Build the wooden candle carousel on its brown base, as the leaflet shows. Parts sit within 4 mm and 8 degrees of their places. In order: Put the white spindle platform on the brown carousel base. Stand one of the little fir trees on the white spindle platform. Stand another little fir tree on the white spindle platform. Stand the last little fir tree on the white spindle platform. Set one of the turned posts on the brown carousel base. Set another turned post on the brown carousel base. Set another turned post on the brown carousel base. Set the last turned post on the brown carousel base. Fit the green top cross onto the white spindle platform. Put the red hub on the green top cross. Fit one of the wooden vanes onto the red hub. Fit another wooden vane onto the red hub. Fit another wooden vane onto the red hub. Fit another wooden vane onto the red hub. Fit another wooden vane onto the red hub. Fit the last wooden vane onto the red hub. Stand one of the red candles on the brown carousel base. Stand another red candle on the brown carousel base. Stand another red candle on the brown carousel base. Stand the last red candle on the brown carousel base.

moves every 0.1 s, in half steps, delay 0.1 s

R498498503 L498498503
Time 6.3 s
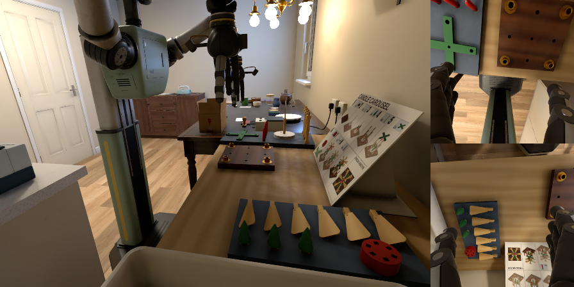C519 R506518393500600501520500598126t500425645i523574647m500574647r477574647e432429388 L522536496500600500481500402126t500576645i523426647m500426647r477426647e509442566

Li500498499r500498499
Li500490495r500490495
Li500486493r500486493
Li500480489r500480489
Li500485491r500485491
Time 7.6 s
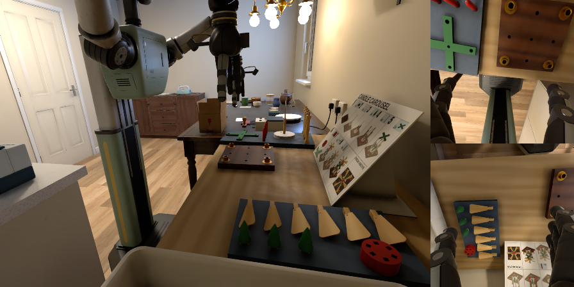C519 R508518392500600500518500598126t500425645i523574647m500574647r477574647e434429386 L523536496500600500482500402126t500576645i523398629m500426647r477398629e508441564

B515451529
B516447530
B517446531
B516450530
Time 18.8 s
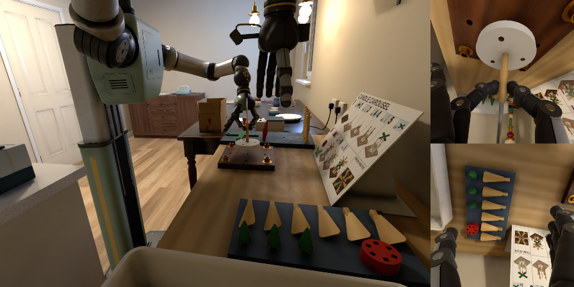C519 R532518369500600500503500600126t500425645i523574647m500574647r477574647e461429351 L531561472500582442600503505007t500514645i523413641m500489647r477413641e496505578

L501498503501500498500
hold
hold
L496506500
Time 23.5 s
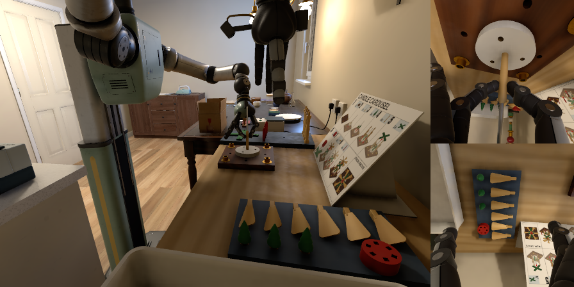C519 R528515359504600501515498599126t500424645i523603629m500574647r477603629e450428346 L530569471501582443600502505007t500514645i523413641m500489647r477413641e495509578

R472490465505514496500e467504485
R471492466505514496500e465506484
R471494466505514496500e465508484
R469496467505516496500e461512483
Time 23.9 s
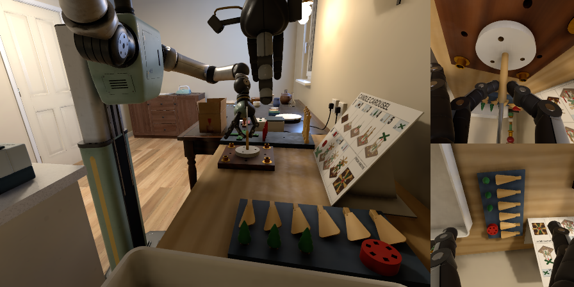C519 R522513351507600504525494597126t500424645i523603629m500574647r477603629e441430342 L530569471501582443600502505007t500514645i523413641m500489647r477413641e495509578

R467498470508516495500e459516482
R464502474509516496500e459520480
R465506476509516496500e460522481
R466512479509516496500e460526481
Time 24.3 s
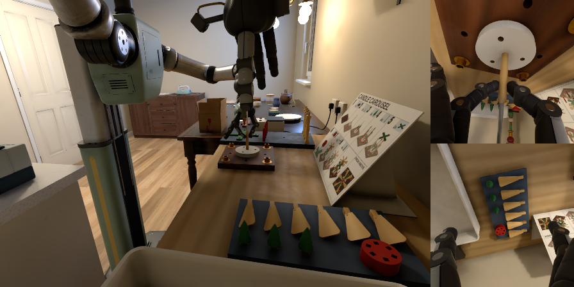C519 R515514345511599510536487592126t500424645i523603629m500574647r477603629e430435337 L530569471501582443600502505007t500514645i523413641m500489647r477413641e495509578

R469514486512514496500e463530480
R470518491514512497500e466536479
R471522498515512498500e468540480
R475524506515510498500
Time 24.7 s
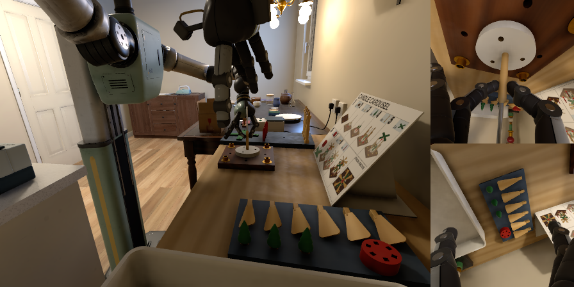C519 R509518342516597518544477587126t500424645i523603629m500574647r477603629e421443333 L530569471501582443600502505007t500514645i523413641m500489647r477413641e495509578

R481526512515508498500
R484528518516508496500e481550481
R488530528518506497500e484556481
R492528533517502499500e493556481
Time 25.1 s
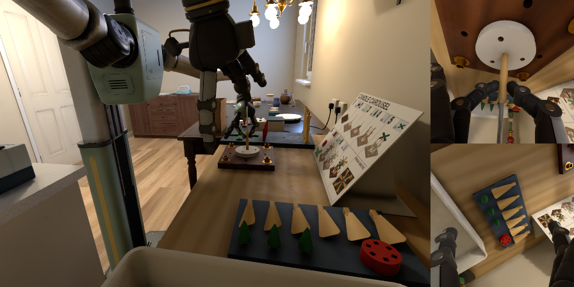C519 R506524345520594529549465580126t500424645i523603629m500574647r477603629e416454329 L530569471501582443600502505007t500514645i523413641m500489647r477413641e495509578

R497528540517500499500e499556483
R502526546517500499500e507556485
R506524553517498499500e513556487
R509520559517494499500e519554488
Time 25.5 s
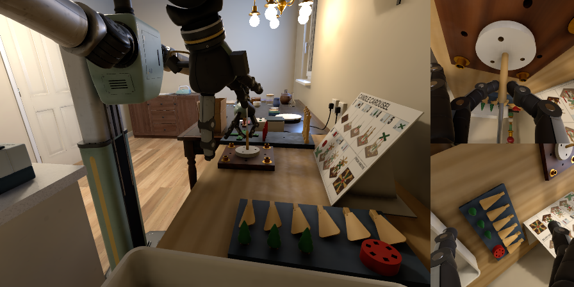C519 R507530354520589541549454574126t500424645i523603629m500574647r477603629e416466326 L530569471501582443600502505007t500514645i523413641m500489647r477413641e495509578

R511516563514492499500e525548490
R512514566513490498500e534548495
R514510569512490500500e536544491
R514504569510488499500e542534497
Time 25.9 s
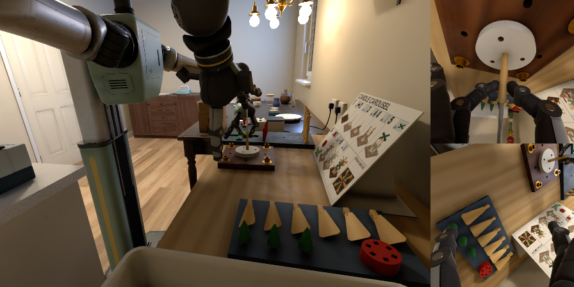C519 R510534368518584552544446572126t500424645i523603629m500574647r477603629e422475324 L530569471501582443600502505007t500514645i523413641m500489647r477413641e495509578

R513502571507486500500e548528499
R511500570505484499500
R509498571504482500500
R505494569503482499500e555512505 Le503500499
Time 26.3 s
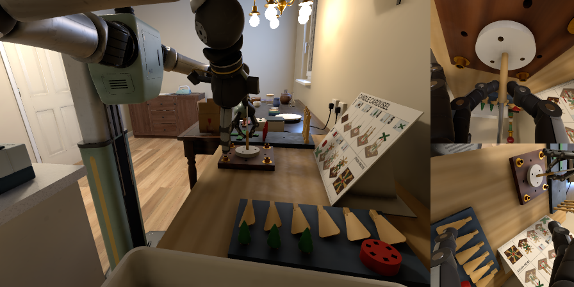C519 R513534383512581557535442574126t500424645i523603629m500574647r477603629e432481324 L530569471501582443600502505007t500514645i523413641m500489647r477413641e495509578

R504492566498480499500e554500507
R502490567497478498500e557492511
R500490558494480499500e555488510
R496490549493482500500e550478514
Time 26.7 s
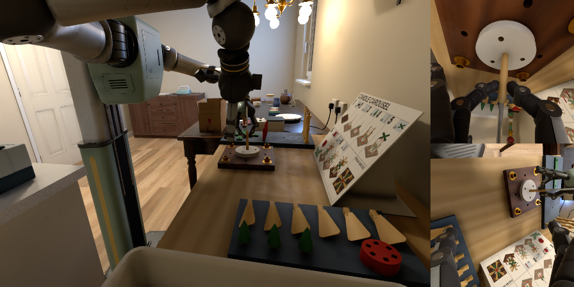C519 R513533397503582557524444579126t500424645i523603629m500574647r477603629e443479326 L530569471501582443600502505007t500514645i523413641m500489647r477413641e495509578

R496490542490484501500e549474511
R494490536488486500500e544470513
R491490530487486499500e540468515
R492490521485486498500e534462514
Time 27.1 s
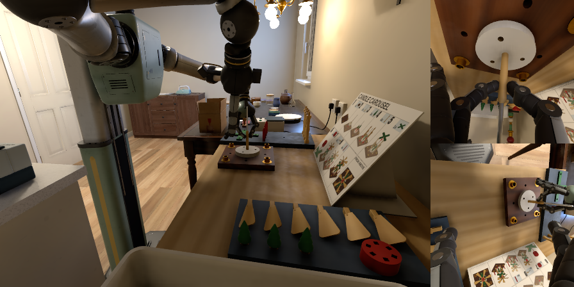C519 R513531405497586550514451586126t500424645i523603629m500574647r477603629e452473328 L530569471501582443600502505007t500514645i523413641m500489647r477413641e495509578

R492490516485488498500e532460517
R493490512485490498500e526456518
R492490505483492497500e522456518
R494488499483492497500e519454519
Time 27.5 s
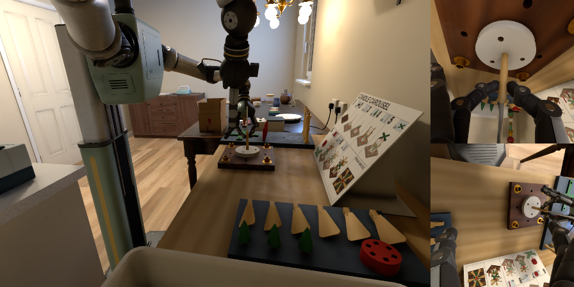C519 R511530407494592539505461592126t500424645i523603629m500574647r477603629e457464332 L530569471501582443600502505007t500514645i523413641m500489647r477413641e495509578

R492490493482494499500e516452519
R494490491482496499500e512454519
R493488489483496497500e507456519
R494488487483498497500e503456518
